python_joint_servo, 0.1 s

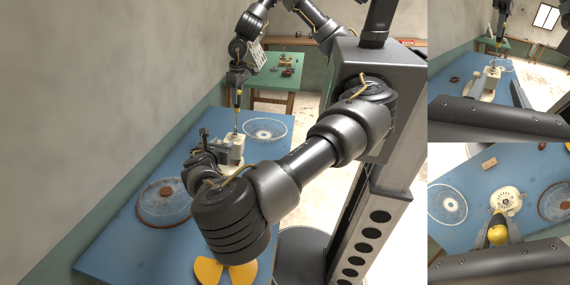R joints 135 8 -129 114 -43 29 -157, 459 -96 339, 0 1 -100, 18 98 0, 33. L joints 76 60 -107 116 -1 31 -119, 440 140 271, 0 -98 -18, -100 0 0, 50. Torso joints 751. Base. Camera 206 800 728, 32 -78 -55, -93 -36 -3
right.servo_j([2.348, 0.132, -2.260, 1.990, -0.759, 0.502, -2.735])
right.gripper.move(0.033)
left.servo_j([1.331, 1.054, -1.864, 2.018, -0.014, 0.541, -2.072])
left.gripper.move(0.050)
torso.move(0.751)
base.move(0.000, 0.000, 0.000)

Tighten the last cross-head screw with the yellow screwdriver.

right.servo_j([2.342, 0.132, -2.261, 1.996, -0.758, 0.492, -2.730])
right.gripper.move(0.020)
